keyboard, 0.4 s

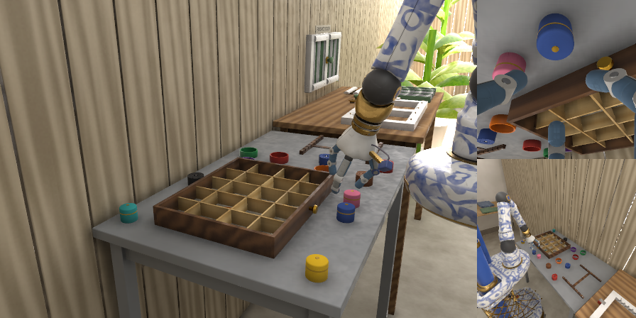R 245 361 895, -16 93 32, -98 -19 4, 61, tips 0 -39 147, 33 20 147, -33 19 147. Base. Camera 458, -1 32 95, 100 2 0

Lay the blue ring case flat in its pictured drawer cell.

> d2 f12 s1 x1
